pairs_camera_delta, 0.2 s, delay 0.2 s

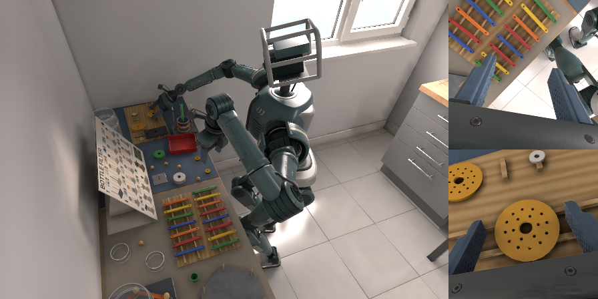R -411 -219 1599, -79 60 16, -35 -65 68, 88. L -43 15 908, -14 64 76, 64 -52 56, 59. Base. Camera 979, 2 -72 -69

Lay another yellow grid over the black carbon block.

R: position x=+0 y=+0 z=+1 grip=-21 | L: grip=-1 | base forward=+0 left=+0 turn_left=+0.0
